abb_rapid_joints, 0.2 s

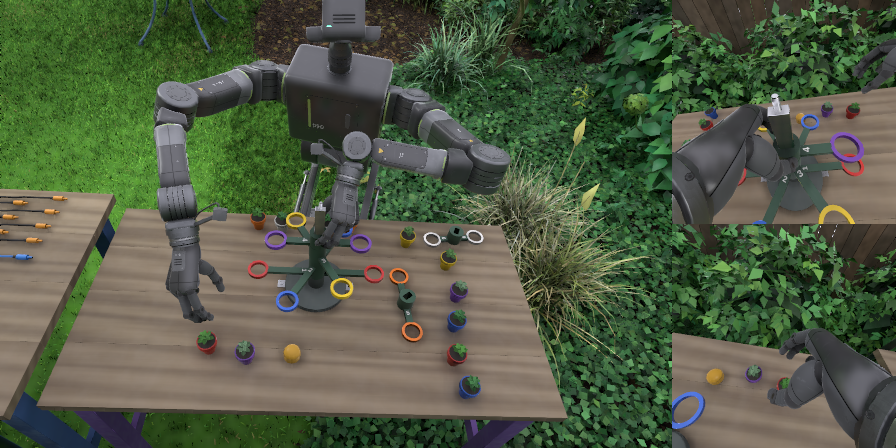R joints 114 24 -111 58 -72 40 -140, 735 -102 194, -1 42 -91, 100 1 0, 58, tips 15 10 124, 24 83 125, 6 84 125, -10 40 66, -21 39 59. L joints 109 40 -88 126 55 -86 125, 507 73 222, 23 -42 -88, -88 -47 -1, 36, tips 15 -21 124, 24 -72 125, 6 -73 125, -10 -43 56, -22 -42 51. Torso joints 177. Base. Camera 1155 214 998, -66 -11 -74, -24 97 7
T_ROB_R: MoveAbsJ [113.6,23.6,-111.3,57.9,-72.3,40.2,-140.4], vmax, fine, tool0;
T_ROB_R: g_MoveTo 58.1;
T_ROB_R: Set_thumb [14.9,10.2,124.3];
T_ROB_R: Set_index [24.1,82.9,125.2];
T_ROB_R: Set_middle [6.2,83.7,125.2];
T_ROB_R: Set_ring [-9.9,40.0,65.8];
T_ROB_R: Set_little [-21.2,38.6,59.1];
T_ROB_L: MoveAbsJ [109.3,39.6,-88.1,125.6,54.8,-86.0,124.6], vmax, fine, tool0;
T_ROB_L: g_MoveTo 36.4;
T_ROB_L: Set_thumb [15.3,-21.4,124.1];
T_ROB_L: Set_index [23.7,-72.4,125.4];
T_ROB_L: Set_middle [5.8,-73.3,125.4];
T_ROB_L: Set_ring [-10.1,-43.2,55.7];
T_ROB_L: Set_little [-22.0,-42.2,50.5];
Set_torso [176.7];
Set_base [0.0,0.0,0.0];

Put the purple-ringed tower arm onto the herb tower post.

T_ROB_R: g_MoveTo 58.3;
T_ROB_R: Set_thumb [15.0,10.2,124.3];
T_ROB_R: Set_index [24.0,82.7,125.2];
T_ROB_R: Set_middle [6.6,84.4,125.2];
T_ROB_R: Set_ring [-10.0,40.8,65.2];
T_ROB_R: Set_little [-21.3,38.9,58.6];
T_ROB_L: MoveAbsJ [109.3,39.7,-88.5,125.7,54.6,-85.8,124.8], vmax, fine, tool0;
T_ROB_L: g_MoveTo 35.7;
T_ROB_L: Set_thumb [15.3,-20.5,124.1];
T_ROB_L: Set_index [23.7,-72.6,125.4];
T_ROB_L: Set_middle [5.8,-73.4,125.4];
T_ROB_L: Set_ring [-10.4,-42.6,56.0];
T_ROB_L: Set_little [-21.6,-42.2,50.4];
